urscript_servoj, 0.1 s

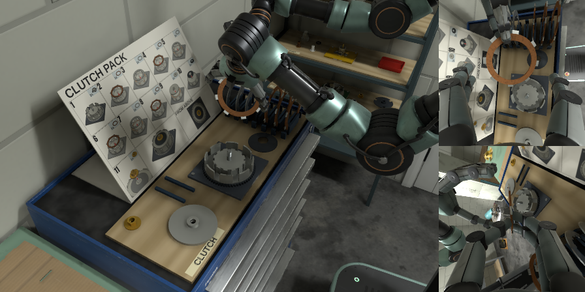R joints 41 -9 56 52 -95 75, 594 44 194, -11 84 -52, 40 -45 -80, 0, tips 0 -7 145, 12 7 146, -12 7 146. L joints 27 1 95 32 -105 3, 581 126 205, 21 -50 -84, -95 9 -29, 126, tips 0 73 145, 12 -72 147, -12 -72 147. Torso joints 943. Base. Camera 302 886 757, 29 -69 -67, -92 -40 1
servoj([0.7120, -0.1594, 0.9699, 0.9029, -1.6588, 1.3010]) # right
rq_move(255) # right
set_thumb([0.000, -0.007, 0.145]) # right
set_index([0.012, 0.007, 0.146]) # right
set_middle([-0.012, 0.007, 0.146]) # right
servoj([0.4756, 0.0144, 1.6587, 0.5565, -1.8392, 0.0567]) # left
rq_move(0) # left
set_thumb([0.000, 0.073, 0.145]) # left
set_index([0.012, -0.072, 0.147]) # left
set_middle([-0.012, -0.072, 0.147]) # left
set_torso([0.943])
set_base([0.000, 0.000, 0.0000])

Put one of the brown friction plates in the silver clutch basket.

servoj([0.7926, -0.1700, 0.8287, 0.8956, -1.6566, 1.4215]) # right
set_thumb([0.000, 0.012, 0.134]) # right
set_index([0.012, -0.009, 0.139]) # right
set_middle([-0.012, -0.009, 0.138]) # right
servoj([0.4732, 0.0161, 1.6622, 0.5588, -1.8402, 0.0575]) # left
set_thumb([0.000, 0.073, 0.146]) # left
